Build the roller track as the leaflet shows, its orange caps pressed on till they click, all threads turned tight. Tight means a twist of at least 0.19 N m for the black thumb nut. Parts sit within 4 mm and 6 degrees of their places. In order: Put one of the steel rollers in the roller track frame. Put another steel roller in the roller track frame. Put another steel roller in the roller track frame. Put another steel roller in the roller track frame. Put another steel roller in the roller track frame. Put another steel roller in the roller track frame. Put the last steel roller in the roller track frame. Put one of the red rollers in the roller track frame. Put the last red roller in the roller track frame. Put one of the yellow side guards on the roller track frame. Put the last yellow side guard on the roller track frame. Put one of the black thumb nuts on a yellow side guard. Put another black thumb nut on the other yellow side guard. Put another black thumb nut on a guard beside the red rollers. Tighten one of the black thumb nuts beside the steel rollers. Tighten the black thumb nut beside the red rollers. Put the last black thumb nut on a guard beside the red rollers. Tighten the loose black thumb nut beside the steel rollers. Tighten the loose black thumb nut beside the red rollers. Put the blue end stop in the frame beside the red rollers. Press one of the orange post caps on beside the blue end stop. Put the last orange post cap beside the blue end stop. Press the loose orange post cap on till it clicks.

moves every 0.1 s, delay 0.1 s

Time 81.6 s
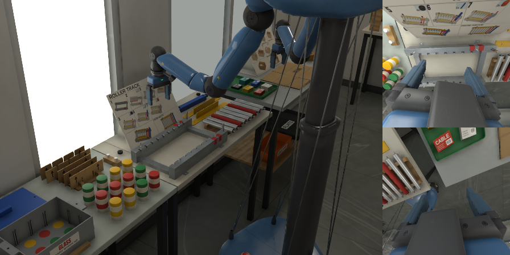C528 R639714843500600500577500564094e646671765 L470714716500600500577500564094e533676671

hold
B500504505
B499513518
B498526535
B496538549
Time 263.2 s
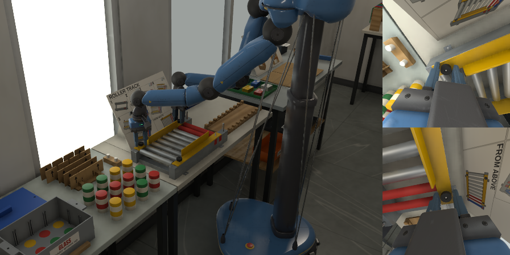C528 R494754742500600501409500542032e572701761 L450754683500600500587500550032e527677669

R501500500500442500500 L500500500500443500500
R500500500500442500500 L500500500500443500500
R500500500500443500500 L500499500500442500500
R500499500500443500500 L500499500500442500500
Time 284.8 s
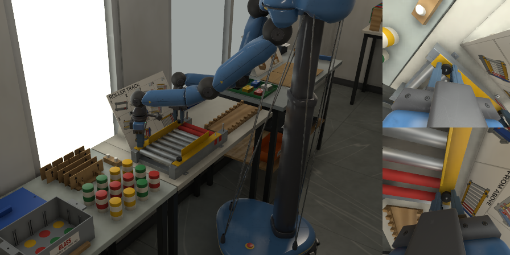C528 R494755742500600500412500547023e572701761 L450755683500600500527500596023e527677669

R501499501501559500500 L501500500499554500500
R501499501501560500500 L501500500499554500500
R501499501501560500500 L501500500500550500500
R501499501501559500500 L501500500500531500500
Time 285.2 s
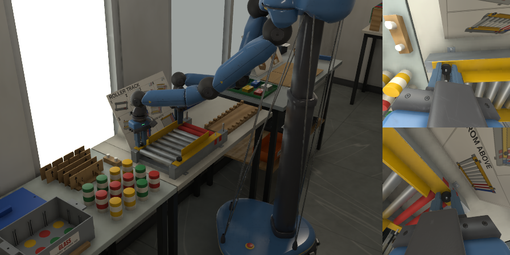C528 R494755742500600500482500598023e572701761 L450755683500600500589500546023e527677669

R501499501501559500500 L501500500500512500500
R501499501501559500500
R501499501501559500500
R501499501501559500500
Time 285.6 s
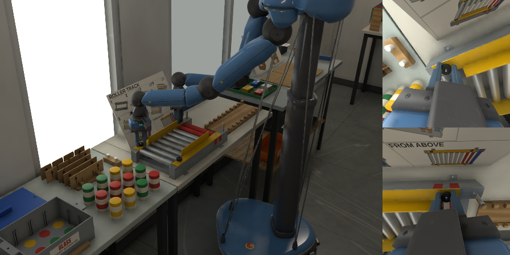C528 R494755742500600500565500576023e572701761 L450755683500600500595500530023e527677669

R501499500501554500500
R501499500500534500500
R500499500500513500500
hold
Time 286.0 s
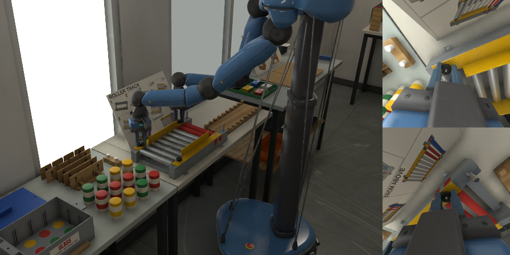C528 R494755742500600500597500524023e572701761 L450755683500600500596500529023e527677669

hold
R500499501500521500500 L501500500500520500500
R500499501500537500500 L501500500500536500500
R500499500500528500500 L501501500500527500500
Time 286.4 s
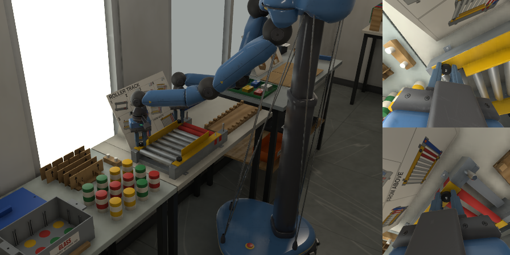C528 R494755742500600500600500504024e572701761 L450755683500600500599500511023e527677669

L501501500500511500500
R500499500
hold
R500499500500501500510 L501500500500502500510
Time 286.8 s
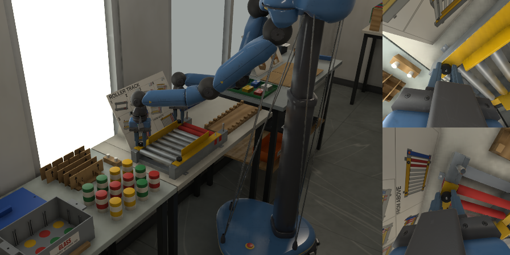C528 R494755742500600500599500488024e572701761 L450755683499600500600501496024e527677669

hold
hold
hold
hold
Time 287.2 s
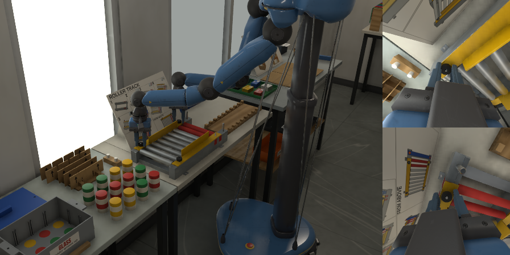C528 R494755742500600500599500488034e572701761 L450755683500600500600500495034e527677669

hold
hold
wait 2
R502486504500498500500 L503486498500496500500
R504472510500495500510 L506473496500490500500
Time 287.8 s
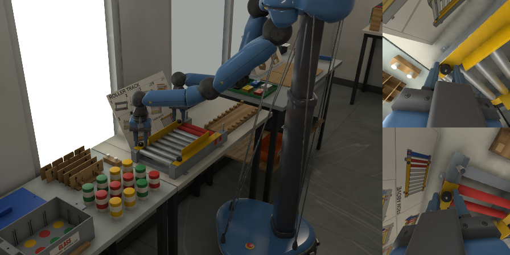C528 R494754743500600500599500488034e572701761 L450754683500600500600500495034e528679669

R509470526500487500500 L512473492500482500500
R514476543500479500500 L518478488500475500503
R517488553500474500500 L521484487500471499500
R519498557501472500500 L520490487500470499500
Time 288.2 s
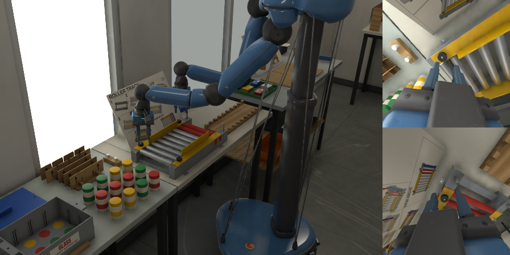C528 R499742756500600500599500512044e578702765 L456743679499600500597501525034e537686666

R519504559501471500500 L519494487500470500500
R518507559501470500500 L519497486500470500500
R518508558501470500500 L520499486500471499500
R518507558501471500500 L520499487500471499500
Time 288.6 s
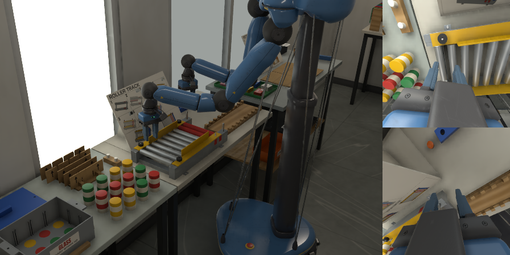C528 R508744782499600500585501553044e586703766 L464741673499600500576501566037e545691663

R518507559501471500500 L519500487500471500500
R519508559501471499500 L519500487500471500500
R519508559501471499500 L519500487500470500500
R518507559501471500500 L519501487500470500500
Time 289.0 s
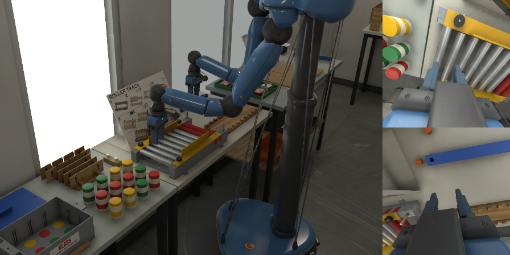C528 R517747807500600500554500584044e585703768 L473741667499600500539500592037e553695660

R518507560501470500500 L520501486500471499500
R518507560501470500500 L520500487500471499500
R518507559501471500500 L519500487500471500500
R518507559501471500500 L519501487500471500500
